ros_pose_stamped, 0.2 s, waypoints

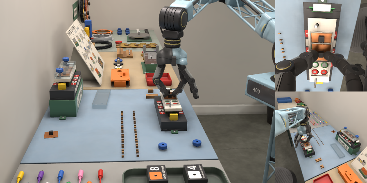R 445 -224 99, 1 0 -100, -94 35 0, 10, tips 0 -18 176, 30 95 176, 0 16 178, -30 94 176. Camera 1043 862 558, -37 -86 -35, -92 39 0
pose: {position: {x: 0.4445, y: -0.2240, z: 0.0990}, orientation: {x: -0.570, y: 0.822, z: -0.001, w: 0.002}}
gripper: {position: 0.0104}
thumb: {thumb_x: 0.0000, thumb_y: -0.0182, thumb_z: 0.1759}
index: {index_x: 0.0303, index_y: 0.0949, index_z: 0.1764}
middle: {middle_x: 0.0000, middle_y: 0.0155, middle_z: 0.1781}
ring: {ring_x: -0.0303, ring_y: 0.0941, ring_z: 0.1764}

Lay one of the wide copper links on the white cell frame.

pose: {position: {x: 0.4437, y: -0.2236, z: 0.1089}, orientation: {x: -0.570, y: 0.822, z: -0.001, w: 0.002}}
gripper: {position: 0.0115}
thumb: {thumb_x: 0.0000, thumb_y: -0.0192, thumb_z: 0.1759}
index: {index_x: 0.0303, index_y: 0.0948, index_z: 0.1765}
middle: {middle_x: 0.0000, middle_y: 0.0159, middle_z: 0.1778}
ring: {ring_x: -0.0303, ring_y: 0.0945, ring_z: 0.1764}
